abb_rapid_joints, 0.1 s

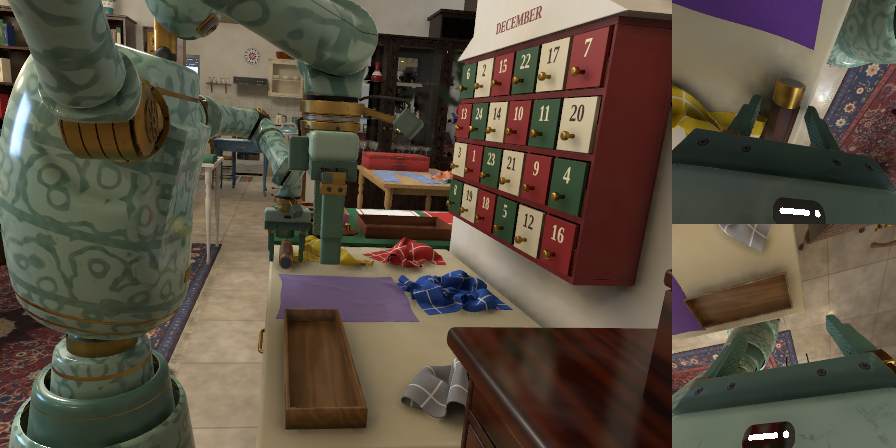R joints 16 123 -1 127 -86 84 -172, 396 -376 984, 0 1 -100, 0 -100 -1, 110. L joints 104 66 -120 137 91 -83 9, 365 265 771, 0 -1 -100, -100 1 0, 62. Torso joints 224. Base. Camera 342 -908 1118, 12 97 -21, 99 -11 6
T_ROB_R: MoveAbsJ [15.7,123.3,-0.7,127.4,-85.9,84.0,-172.0], vmax, fine, tool0;
T_ROB_R: g_MoveTo 110.0;
T_ROB_L: MoveAbsJ [104.4,66.5,-119.8,137.5,91.2,-83.0,8.5], vmax, fine, tool0;
T_ROB_L: g_MoveTo 61.7;
Set_torso [223.6];
Set_base [0.0,0.0,0.0];

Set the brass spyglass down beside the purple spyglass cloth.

T_ROB_L: MoveAbsJ [104.3,66.6,-119.8,137.6,91.0,-82.9,8.5], vmax, fine, tool0;
Set_base [0.0,-0.1,0.0];
